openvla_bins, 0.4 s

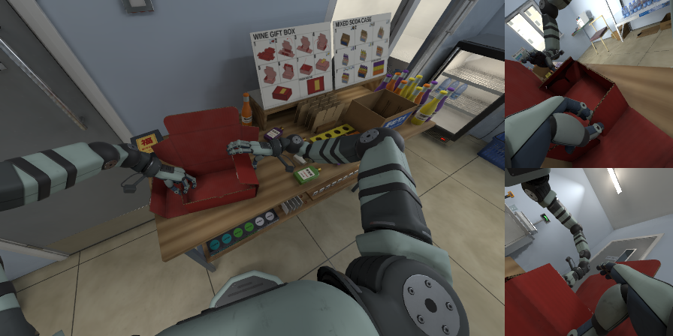R -40 -19 589, -77 53 35, -58 -36 -73, 81, tips 12 -31 89, 18 110 90, 3 111 91, -11 111 87. L -252 81 602, 5 73 68, -97 20 -15, 12, tips 22 -37 103, 21 -46 102, 4 -77 105, -6 -21 63. Base. Camera 1370, 0 -62 -79

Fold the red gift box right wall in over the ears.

123 129 127 127 124 131 255 128 128 128 128 128 128 128 128 128 128 128 128 128 128 128 128 128 128 0 128 128 128 128 128 128 128 128 128 128 128 128 128 128 128
